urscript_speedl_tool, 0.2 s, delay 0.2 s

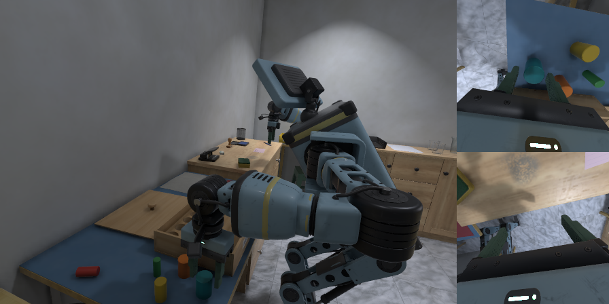R 286 272 1412, 0 100 0, 34 0 94, 110. L -31 415 441, -1 100 0, -91 -1 42, 55. Base. Camera 462, 1 25 97, 100 -5 0

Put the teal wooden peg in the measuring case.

speedl(in_tool([0.000, 0.000, 0.000, 0.00, 0.00, 0.00]), a=5) # right
rq_move(0) # right
speedl(in_tool([0.000, 0.002, 0.001, 0.00, 0.00, 0.00]), a=5) # left
rq_move(182) # left
set_base([0.000, 0.000, 0.00])
